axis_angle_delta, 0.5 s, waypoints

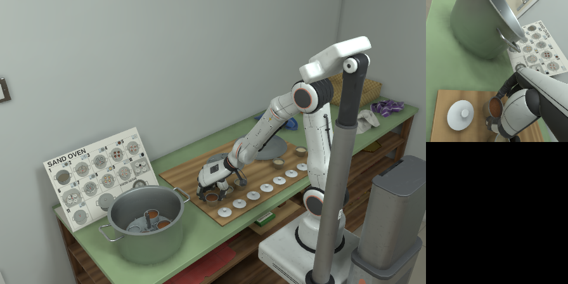R 531 106 45, 19 -16 -97, 62 79 -1, 27, tips 22 33 176, 22 100 178, 9 63 89, -14 59 80, -31 59 73. Base. Camera -504 925 1110, 67 -54 -51, -64 -77 -2

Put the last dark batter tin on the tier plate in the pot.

position: 0.0 0.2 4.2; gripper: 1.2; thumb: 0.1 1.0 -0.2; index: 0.1 -1.1 -0.2; middle: 0.0 0.1 -0.1; ring: -0.1 0.2 -0.1; little: 0.0 0.0 0.0
base: 0.0 0.0 0.0
